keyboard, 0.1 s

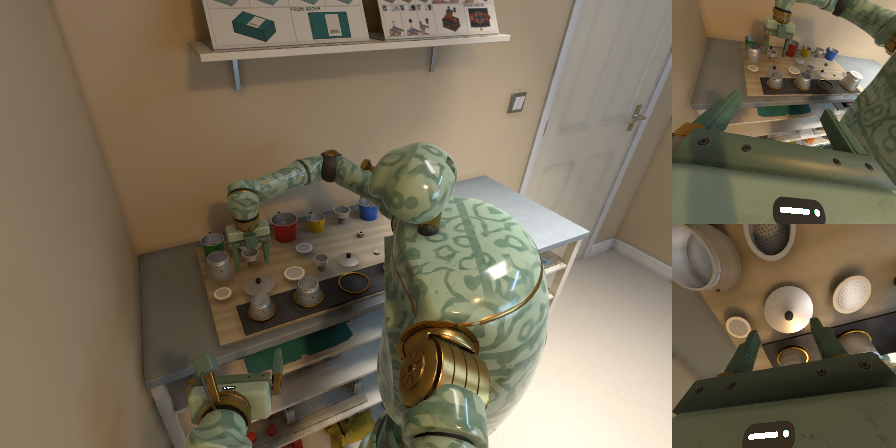R -237 671 863, 0 100 -1, 93 0 36, 70. L -159 547 430, -7 32 95, 100 -2 8, 110. Base. Camera 1637, 0 53 85, 100 0 0

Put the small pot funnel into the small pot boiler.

R> a7 f3 w22 e4
